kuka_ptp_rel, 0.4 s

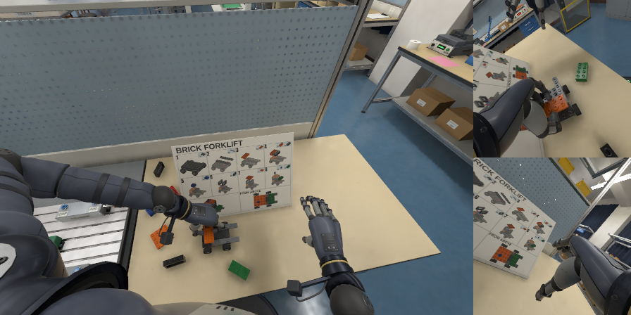R joints -29 27 -25 135 -37 -29 48, 388 -120 966, 62 17 -77, 74 20 64, 96, tips 15 -12 123, 21 106 124, 4 106 125, -13 107 122, -28 104 102. L joints 63 65 -114 121 62 -21 -2, 309 165 859, -14 -7 -99, -41 91 0, 16, tips 17 -25 107, 17 -67 108, 7 -45 62, -10 -43 56, -22 -42 50. Torso joints 800. Base. Head 15 50. Camera 124 20 1507, 63 17 -76, 26 -97 0

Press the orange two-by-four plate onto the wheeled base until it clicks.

R: PTP_REL {A1 -0.10, A2 -0.06, A3 -0.02, A4 0.06, A5 -0.12, A6 0.02, A7 -0.03}
L: PTP_REL {A1 -0.37, A2 0.78, A3 -2.05, A4 -1.59, A5 2.56, A6 2.57, A7 -4.85}
L: GRIP(0.6)
